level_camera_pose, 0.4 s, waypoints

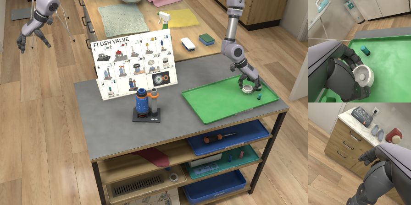R -545 758 1180, 0 100 0, -95 0 -32, 96, tips 15 -12 123, 26 105 124, 5 106 125, -16 106 122, -40 102 103. L 491 1032 1214, 0 100 0, -94 0 33, 45, tips 15 -19 124, 23 -78 125, 5 -78 125, -11 -40 64, -27 -38 57. Base. Camera 1916, 0 68 73, 100 0 0
R364689545500600500405500468096t500500500i500500500m500500500r500500500l500500500 L623758553500600500406500533045t500500500i500500500m500500500r500500500l500500500 B500500500

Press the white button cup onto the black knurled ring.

L614748550500600500409500541029t503466490i498520496m500519495r500500495l500500497
